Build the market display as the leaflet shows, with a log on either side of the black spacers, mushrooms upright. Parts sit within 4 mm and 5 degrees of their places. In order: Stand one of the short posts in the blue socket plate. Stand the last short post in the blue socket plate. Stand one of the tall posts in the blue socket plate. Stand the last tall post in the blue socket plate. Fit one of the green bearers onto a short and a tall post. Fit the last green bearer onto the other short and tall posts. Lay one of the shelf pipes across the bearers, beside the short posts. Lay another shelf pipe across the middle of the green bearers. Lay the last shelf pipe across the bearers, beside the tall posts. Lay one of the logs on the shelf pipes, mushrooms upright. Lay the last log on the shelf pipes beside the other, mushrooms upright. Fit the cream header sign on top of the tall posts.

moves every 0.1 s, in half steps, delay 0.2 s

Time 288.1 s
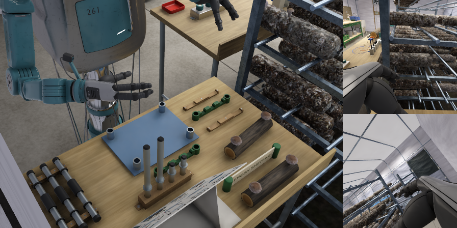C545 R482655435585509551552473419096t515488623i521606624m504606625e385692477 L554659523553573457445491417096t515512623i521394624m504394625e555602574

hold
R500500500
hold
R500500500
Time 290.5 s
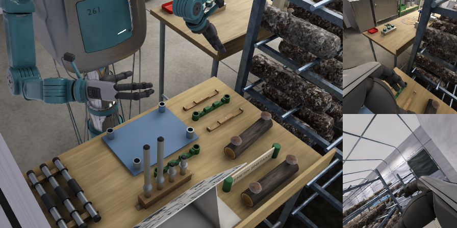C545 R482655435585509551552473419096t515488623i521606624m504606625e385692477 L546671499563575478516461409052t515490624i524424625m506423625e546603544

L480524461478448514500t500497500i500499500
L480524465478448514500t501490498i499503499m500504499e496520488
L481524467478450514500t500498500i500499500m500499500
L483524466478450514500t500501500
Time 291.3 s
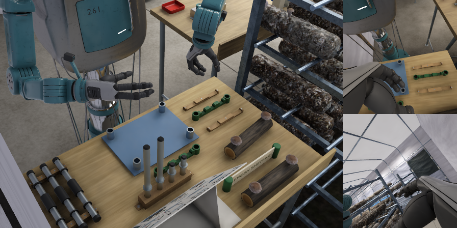C545 R482655435585509551552473419096t515488623i521606624m504606625e385692477 L537683484555583501578449464042t515482624i524425625m506425625e544615537

L483528468476448514500
L485528466478448514500
L485530466478448514500
L485532466478448514500
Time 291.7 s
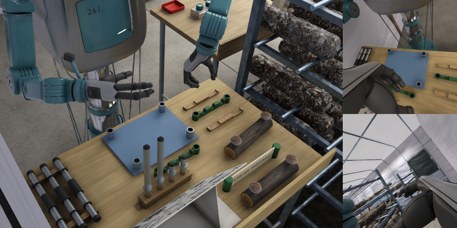C545 R482655435585509551552473419096t515488623i521606624m504606625e385692477 L533689477545589506589455505042t515482624i524425625m506424625e546620539

L487532466478448514500e509518517
L487530466478448514500e509516517
L485532466478448514500e506520513
L485534466476448514500e506522511
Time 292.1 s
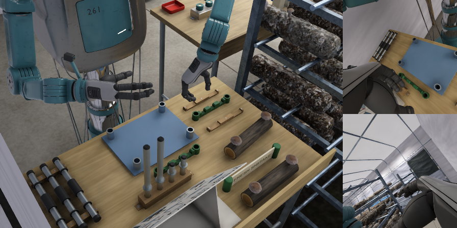C545 R482655435585509551552473419096t515488623i521606624m504606625e385692477 L529695470533594507583467545042t515482624i524425625m506424625e547625542

L486532464476448514500e504518510
L484534464478448516500e498520500
L484534460478448514500
L484536460478448514500
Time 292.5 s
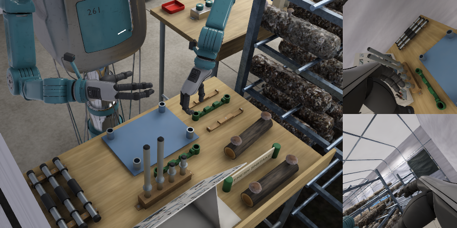C545 R482655435585508551552473419096t515488623i521606624m504606625e385692477 L526702462522598502561485578042t515482624i524425625m506424625e548629544

L484536460478448514500
L485534458478446514500
L485534456476446514500
L485534456476446514500
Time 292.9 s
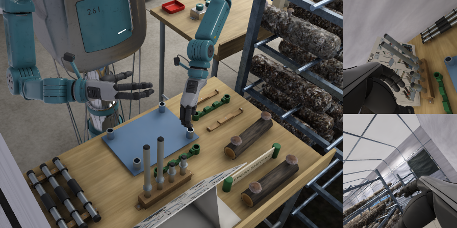C545 R482655435585509551552473419096t515488623i521606624m504606625e385692477 L522710453513599493528503596042t515482624i524425625m506424625e546636543

L485536456478448512500
L488538459481452509500
L493538469487466506500
L499534478492480503500
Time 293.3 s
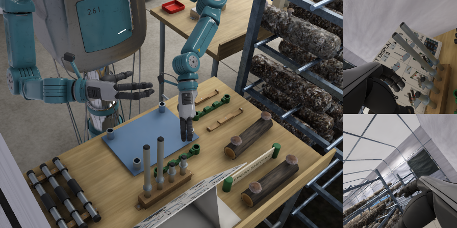C545 R482655435585509551552473419096t515488623i521606624m504606625e385692477 L518717444507598481490520597042t515482624i524425625m506424625e538654542

L502522490
hold
hold
L500500500
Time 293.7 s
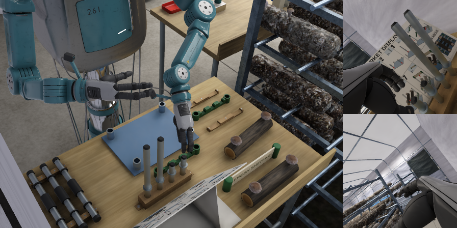C545 R482655435585509551552473419096t515488623i521606624m504606625e385692477 L517723438507597476473525593042t515482624i524425625m506424625e530663539

L500504500
L499522496498498500500
L500542490
L502554488500500502500
L502552486
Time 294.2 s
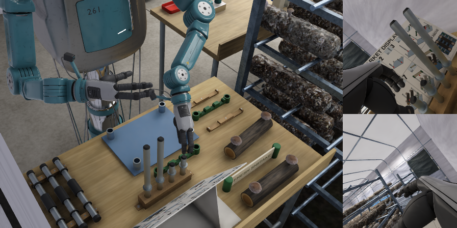C545 R482655435585509551552473419096t515488623i521606624m504606625e385692477 L517727438508597475472526592042t515482624i524425625m506424625e527665538

L502544490
L503532491
L501518496
hold
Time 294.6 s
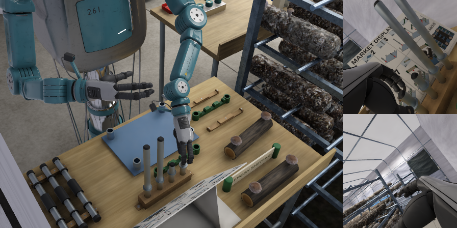C545 R482655435585509551552473419096t515488623i521606624m504606625e385692477 L518737435507597475472526593042t515482624i524425625m506424625e521668535

hold
hold
Lt500495500i500506500m500505500
Lt500489500i500511500m500511500
Lt500488500i500512500m500512500
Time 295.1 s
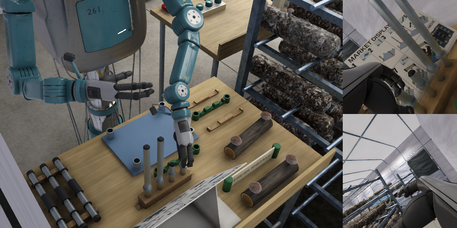C545 R482655435585509551552473419096t515488623i521606624m504606625e385692477 L518738435507597475472526593042t515482624i524425625m506425625e520668535

Lt500489500i500512500m500512500
Lt500491500i500506500m500505500
Lt500497500i500504500m500505500
Lt500495498i499503498m500503498
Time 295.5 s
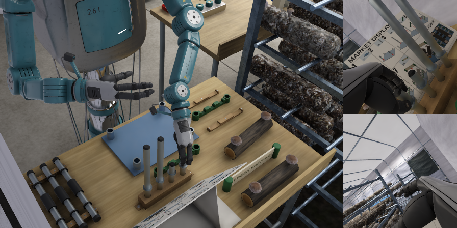C545 R482655435585509551552473419096t515488623i521606624m504606625e385692477 L518738435507597475472526593015t515469624i524439626m506438626e520668535

Lt501488495i498507497m500507496
Lt502482493i498509496m500509495
Lt502482493
L500488500t502481493i498510497m499509496e512490500
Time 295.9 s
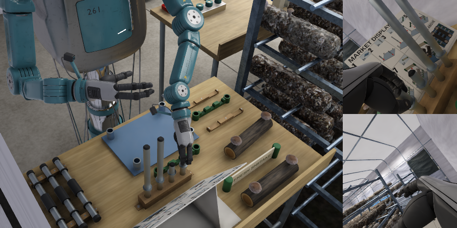C545 R482655435585509551552473419096t515488623i521606624m504606625e385692477 L518738435507597475472526593013t515468624i524441625m506440625e520668535

L500468500
L500446500
L500430500
L497420505500504500500
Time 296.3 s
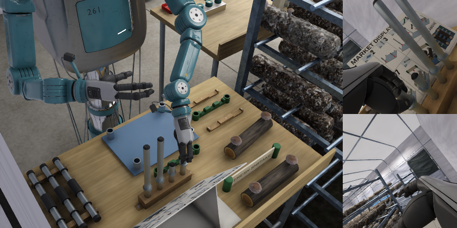C545 R482655435585508551552473419096t515488623i521606624m504606625e385692477 L518734435507597475472526593012t516467623i523441625m506440625e522667535

L492412513502512500500e553452514
L476418530502522502500e558448521
L455436548504532501500
L439456560504536501500
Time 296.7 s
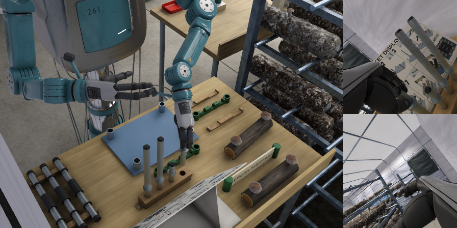C545 R482655435585508551552473419096t515488623i521606624m504606625e385692477 L515715438505597475480525595012t516468623i523441625m506440624e535657539

L429470566502538502500
L423482567502540502500
L419488567502540502500t501482494e522482523
L415492568502540502500e517484516
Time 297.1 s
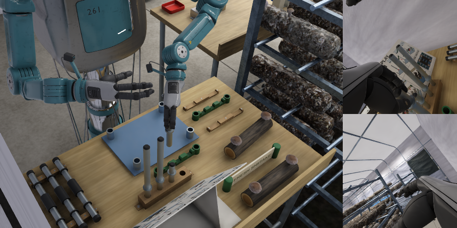C545 R482655435585508551552473419096t515488623i521606624m504606625e385692477 L503708449499597476503524597012t516468623i523441625m506440624e541653545

L413494566500540502500e512488510
L413498566500538502500e507492505
L411500565500538502500
L410504561500538502500
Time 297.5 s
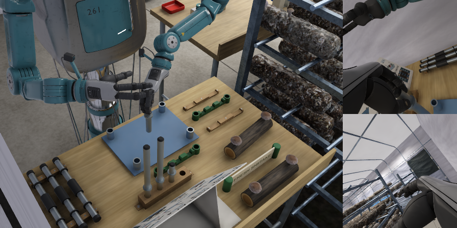C545 R482655435585508551552473419096t515488623i521606624m504606625e385692477 L485706463492597478530524592012t515468624i523441625m506440624e545650549

L412510556500540500500
L414520548500540500500
L421530537498538500500
L431544523498536502500
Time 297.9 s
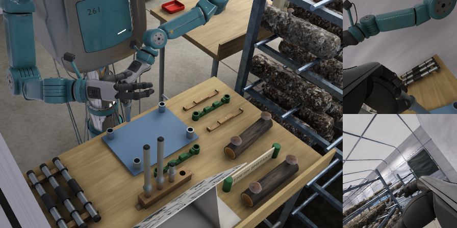C545 R482655435585509551552473419096t515488623i521606624m504606625e385692477 L466708476486597481555524580012t515468624i523441625m506440624e544650547

L443558509496534503500
L459562498496526501500
L479552497498514500500
L494534499500506500500
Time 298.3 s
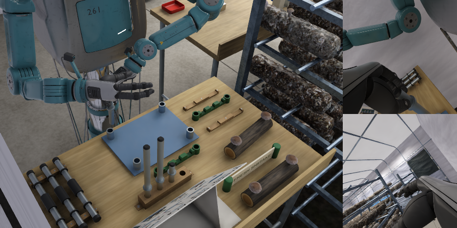C545 R482655435585509551552473419096t515488623i521606624m504606625e385692477 L452718480481597483573526563012t515468624i523441625m506440624e538653540

hold
L500504500
hold
hold
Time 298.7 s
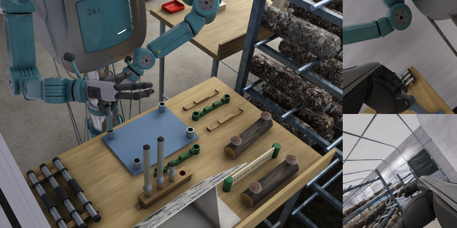C545 R482655435585509551552473419096t515488623i521606624m504606625e385692477 L450724480480597484576526560012t515468624i523441625m506440624e534655537

Lt503482494i499509497m500508497
hold
hold
Lt502482494
Lt501482494
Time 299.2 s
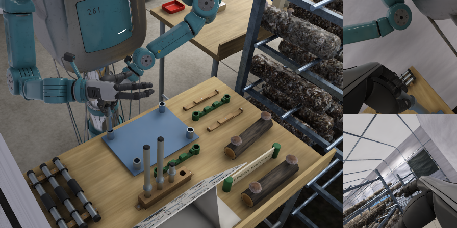C545 R482655435585509551552473419096t515488623i521606624m504606625e385692477 L450724480480597484576526560012t516468624i524441625m506440625e534655537

hold
hold
hold
hold
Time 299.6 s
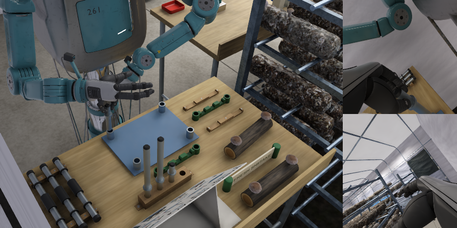C545 R482655435585508551552473419096t515488623i521606624m504606625e385692477 L450724480480597484576526560012t516468624i524442625m506440625e534655537

L500502502
L501504504
L503504506
L503504506
L501510504
L500516502
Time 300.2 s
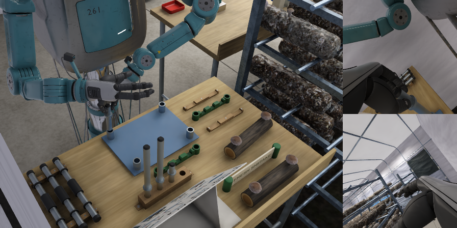C545 R482655435585508551552473419096t515488623i521606624m504606625e385692477 L450725481480597484576526560012t516468624i524442625m506440625e534655537

L500520500
L500520498
L495520497504500497500
L493522495505500495500
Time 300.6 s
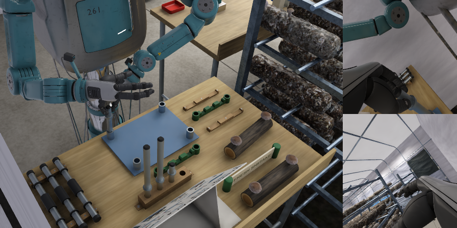C545 R482655435585509551552473419096t515488623i521606624m504606625e385692477 L451728481480597484576526560012t516468624i524442625m506440625e534657538

L495526495503500495500
L500528498
L500524500
L500520500
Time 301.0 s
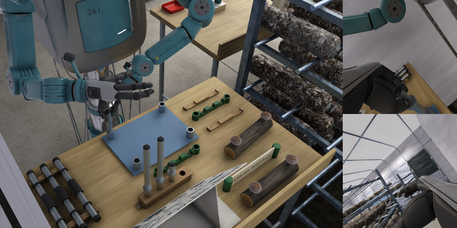C545 R482655435585508551552473419096t515488623i521606624m504606625e385692477 L450733480482597486576522561012t516468624i524442625m506440625e531659536

hold
hold
L500500500
hold
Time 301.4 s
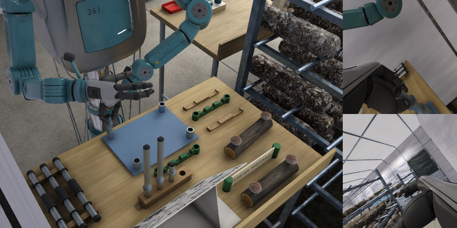C545 R482655435585509551552473419096t515488623i521606624m504606625e385692477 L450737480483597486576522560012t516468624i524442625m506440625e529661536

hold
hold
Ri501500500m501500500
Ri502500500m502500500
Ri502500500
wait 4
R504510499493498505500t500502501i500494501m500497500 Lt502487496i499507498m500506498
R510522498483494511500t500508501i500489501m500492500 Lt501495499i500502499m500502499
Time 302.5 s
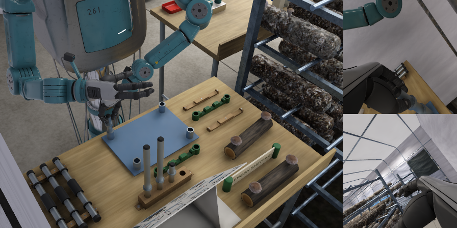C545 R482655435585508551552473419096t515488623i523605624m506606625e385692477 L450737480483597486576522560012t516468624i524442625m506440625e529661536

R518538497473492518500t500512501i501486500m500488500 Lt500501500i500499500m500499500
R522548497464490526500t500513501i501488500m500488500 Lt500501500
R526556498456488529500i500488500m500488500 Lt500502500i499498500m500498500
R526558498454486529500i500487500m501488500 L500498502t500502500i500498500m500498500
